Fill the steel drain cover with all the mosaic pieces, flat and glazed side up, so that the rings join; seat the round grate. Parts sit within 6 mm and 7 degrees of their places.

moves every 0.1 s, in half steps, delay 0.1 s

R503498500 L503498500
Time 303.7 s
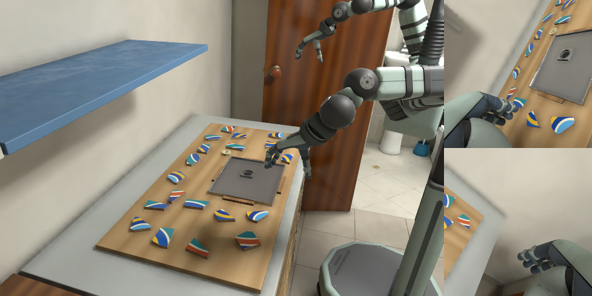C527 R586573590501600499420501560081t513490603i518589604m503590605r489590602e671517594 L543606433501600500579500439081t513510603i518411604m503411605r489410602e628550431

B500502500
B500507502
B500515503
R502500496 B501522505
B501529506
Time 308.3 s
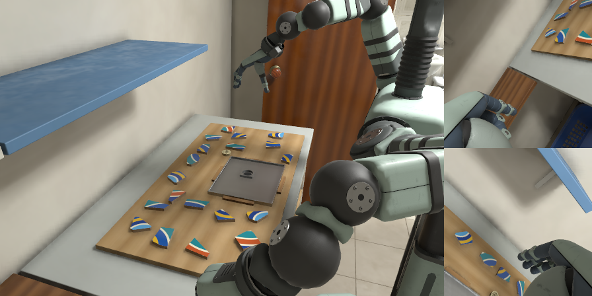C527 R522573495501600500412501548080t513490603i516589604m503575604r490581603e605517511 L503606332501600501588500452060t513511603i513412604m505463562r491466556e587550343

Rm501472462r502462457
Rr502483465
hold
Rm500499496r500499494
R503500500t500501500i500498500r500501496 Lt500499500i500502500
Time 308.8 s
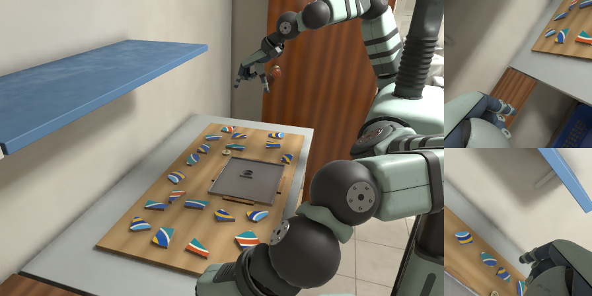C527 R522573495501600500412501548060t513489603i513588604m505537564r492533559e605517511 L503606332501600501588500452060t513511603i513412604m505463562r491466556e587550343

R502506506500496500500t500504501i500495501 L503502510500502500500t500495501i500505501
R500516516500490500500t500508501i500492501 L504506523500504500500t500492501i500505501
R500532531500480500500t500510501i500492500 L505512546500510500500t500492501i500503500
R499548545500472500500t500511501i500494499 L506518566500514500500t500493500i500500499
R497566558500462500500t500511500 L507524589500518500500i500498498
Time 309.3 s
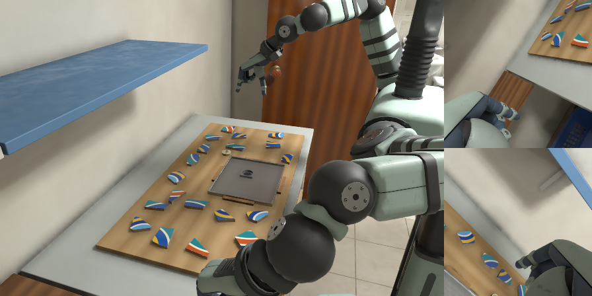C527 R522579499501600500407501538045t513499605i513576607m505536562r492534556e606519521 L503608339501600501585500447047t513502604i513422607m505463562r491466556e589551342

R493576566498454501500t500509500i500496499 L508530603500522500500
R491582570498452501500t500503500i500498500 L508534609500524500500
R493584572500450500500t500503500i500496500 L508536611501524502500i500498499
R493584572500450500500r500500499 L508536611501524502500i500502500
R493584572500450500500t500499500i500501500 L508534609500524500500
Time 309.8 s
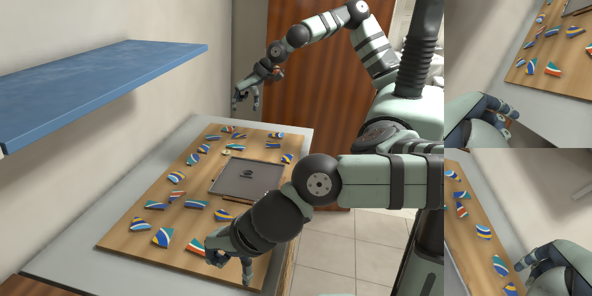C527 R519601518501600500400501494033t513508605i513570606m505536562r492534556e605532546 L505618368501600500572500430045t513499604i513420605m505463562r491466556e587556340

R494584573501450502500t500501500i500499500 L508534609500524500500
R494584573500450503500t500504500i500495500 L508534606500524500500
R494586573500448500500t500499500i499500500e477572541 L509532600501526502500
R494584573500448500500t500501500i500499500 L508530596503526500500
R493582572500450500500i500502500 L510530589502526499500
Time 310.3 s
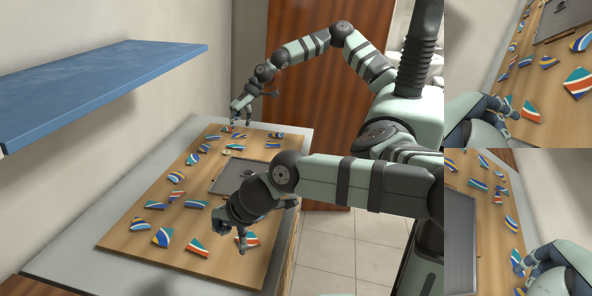C527 R516628540501600499417501444031t513509605i513569606m505536562r492534555e600551559 L507628400501600500551500414044t513499604i513422605m505463562r491466556e572563339

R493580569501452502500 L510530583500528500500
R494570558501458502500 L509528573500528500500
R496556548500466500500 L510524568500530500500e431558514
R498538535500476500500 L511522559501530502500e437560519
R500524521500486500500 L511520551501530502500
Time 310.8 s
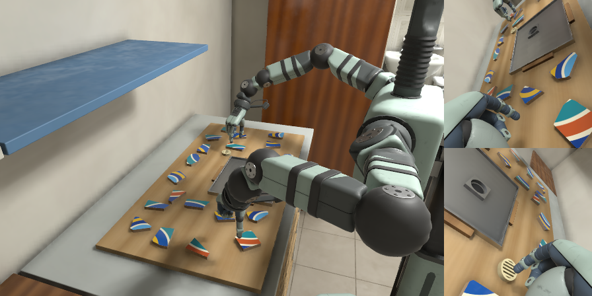C527 R515645554501600500441500419031t513510605i513569606m505536562r492534555e589568558 L509635419501600500527500404044t513499604i513422605m505463562r491466556e553576343

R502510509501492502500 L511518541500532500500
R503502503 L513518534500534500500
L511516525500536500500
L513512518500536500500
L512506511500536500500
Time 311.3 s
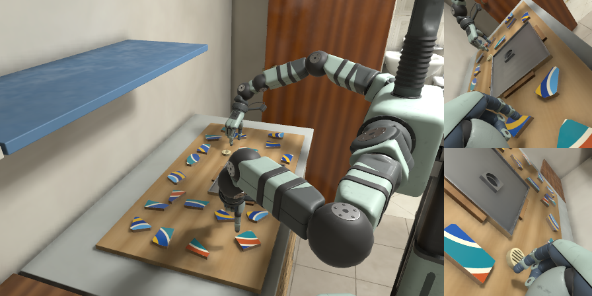C527 R514647557501600500446500416031t513510605i513569606m505536562r492534555e588570557 L511640428501600500495500400044t513499604i513422605m505463562r491466556e542584349

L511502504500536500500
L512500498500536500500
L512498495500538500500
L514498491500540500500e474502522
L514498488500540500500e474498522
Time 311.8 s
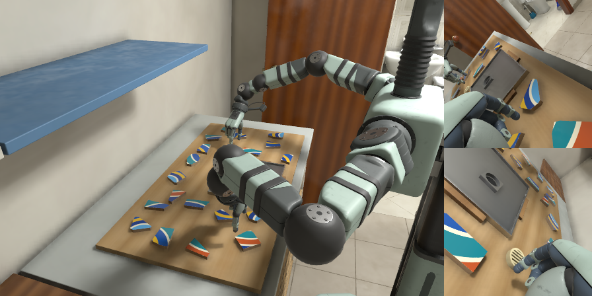C527 R514647556501600500446500416031t513510605i513569606m505536562r492534555e588570557 L514641428501600500460501408044t513499604i513422605m505463562r491466556e536587355

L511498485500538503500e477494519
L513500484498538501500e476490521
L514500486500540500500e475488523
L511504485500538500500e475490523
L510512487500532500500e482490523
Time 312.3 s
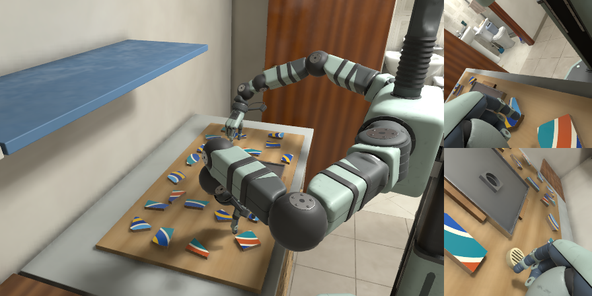C527 R514647557501600500446500416031t513510605i513569606m505536562r492534555e588570557 L516641424500600500429500430044t513499604i513422605m505463562r491466556e530584360

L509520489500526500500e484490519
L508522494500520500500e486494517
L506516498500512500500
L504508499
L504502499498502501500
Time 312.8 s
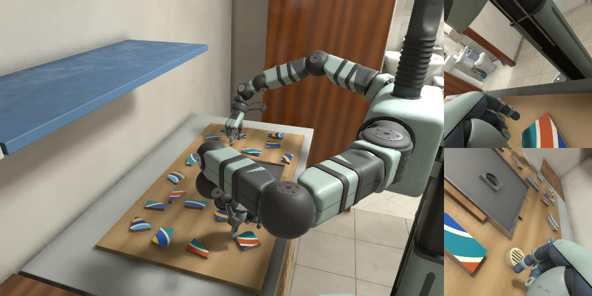C527 R514647557501600500446500416031t513510605i513569606m505536562r492534555e588570557 L518646422501600500416501445044t513499604i513422605m505463562r491466556e528583363

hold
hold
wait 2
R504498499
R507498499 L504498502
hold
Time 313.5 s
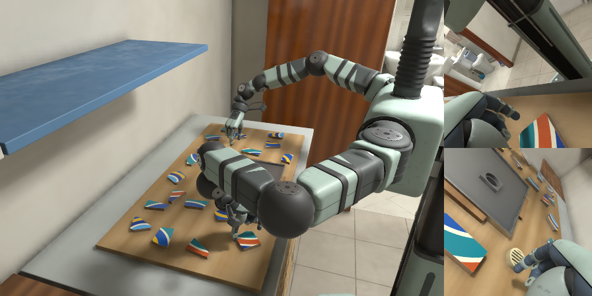C527 R514647556501600500446500416031t513510605i513569606m505536562r492534555e589569557 L518646422500600500416500445044t513499604i513422605m505463562r491466556e528583363

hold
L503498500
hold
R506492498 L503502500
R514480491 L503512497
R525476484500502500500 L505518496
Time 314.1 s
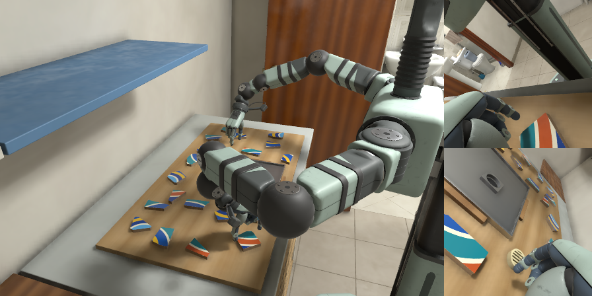C527 R515646556501600500446500416031t513510605i513569606m505536562r492534555e590567558 L518647422500600500416500446044t513499604i513422605m505463562r491466556e528583363

R542486472 L506518498e496498501
R555500466 L504516499t500496500i500504500e495494504
R557514465497502500500 L501512502t500492500i500508500e495496507
R549522469 L501508502t500489500i500510500e494498505
R533520477 Lt500497500i500503500e494496502
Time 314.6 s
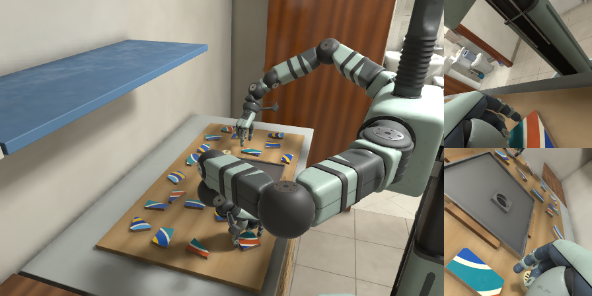C527 R527646548501600499444500417031t513510605i513569606m505536562r492534555e600559562 L518652421500600500416500446037t513494604i513428605m505463562r491466556e528583363

R518512487 Lt500494500i500506500m500500499r500500499
R509506495 Lt500490500i500511500m500500497r500500497
Lt501486499i501514499
Lm500500497e497490503
Lt501484498i501515498m500500497r500500498
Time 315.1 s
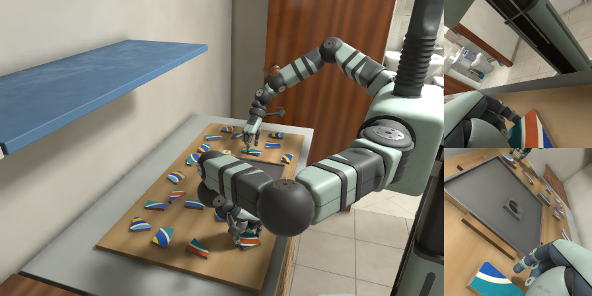C527 R530648545501600499444500417031t513510605i513569606m505536562r492534555e601559563 L518652422500600500416500445032t513491604i513431605m505463560r491466553e528581363

Lr500500498
L503498500m500500497r500500498
L503494500e498490504
L502486506501502502500m500500498r500500498e497482505
L499474514501504502500m500500498e492478515
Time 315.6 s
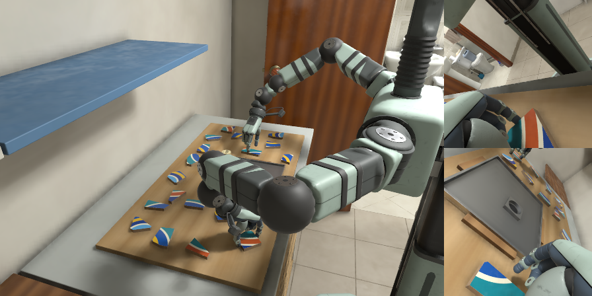C527 R530648545501600499444500417031t513510605i513569606m505536562r492534555e601560563 L518650422500600500416500446031t513491604i513431605m505463555r491466550e528579363

L495468531498506501500e479474528
L489466552498510501500m500499498r500499498e469462550
L483466570500514503500e463454571
L477466585500518503500e458456593
L475474594500520503500e460460610
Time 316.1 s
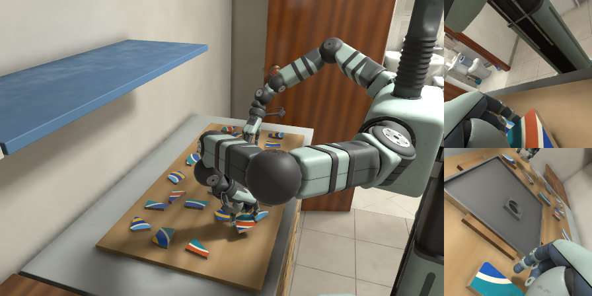C527 R530648545501600499444500417031t513510605i513569606m505536562r492534555e601559563 L514642437498600499410498456032t513491604i513431605m505462553r491465548e520569378

L476486599498520504500t500485498r500499499e467464619
L478496592500522506500e479468620
L480498585501524504500e490470618
L482498575501524504500e502470614
L483498567500524506500e511474609
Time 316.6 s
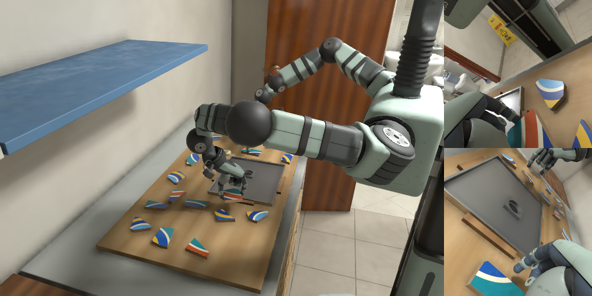C527 R530648545501600499444500417031t513510605i513569606m505536562r492534555e601559563 L507640460495600499404495474032t513491604i513431605m505462553r491464547e516559410

L485498557501526507500e517480601
L489500549501528507500e522486591
L490502540501528507500e523492580
L491504536502528506500e524498572
L495510531501526504500e520506561
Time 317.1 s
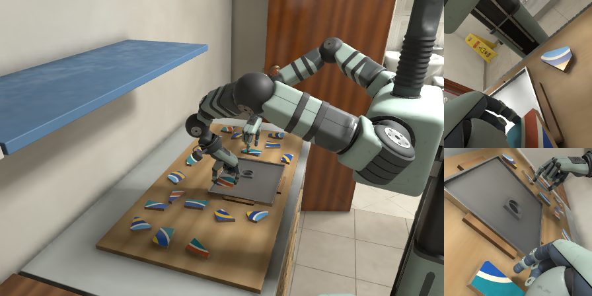C527 R531648545501600499444500417031t513510605i513569606m505536562r492534555e601559563 L503641475489599501401489500032t513491604i513431605m505462553r491464547e521555433

L495518525501522504500e517512551
L496522519501516504500
L498520510503510503500
L500514503501506502500
hold
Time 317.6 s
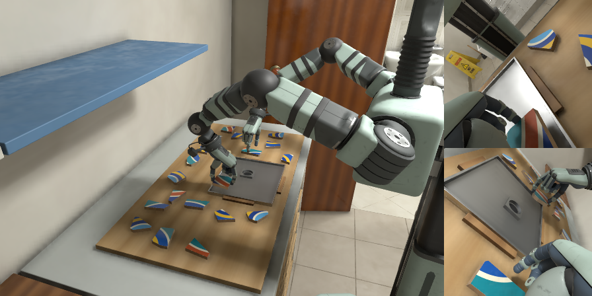C527 R530648545501600499444500417031t513510605i513569606m505536562r492534555e601559563 L501646481487599504402486516032t513491604i513431605m505462553r491464547e524558442

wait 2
L502498499
hold
R500498497
L503498497
R500498497
hold
